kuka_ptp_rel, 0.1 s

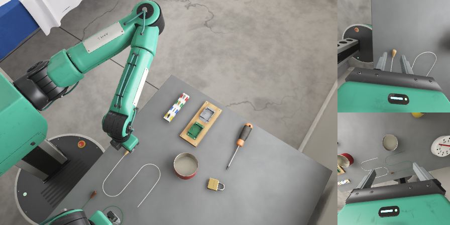R joints 114 8 -90 77 -68 98 -109, 576 54 274, 0 0 -100, 0 -100 0, 110. L joints -49 110 44 141 93 -76 -20, 364 304 52, 0 0 -100, 100 9 -1, 39. Torso joints 554. Camera 730 166 1041, -31 32 -89, 73 68 -1

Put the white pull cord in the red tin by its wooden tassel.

R: PTP_REL {A1 -0.02, A2 0.04, A3 -0.01, A4 0.08, A5 -0.02, A6 -0.04, A7 0.03}
L: PTP_REL {A1 0.77, A2 1.23, A3 -2.87, A4 -0.09, A5 -1.04, A6 2.23, A7 0.20}
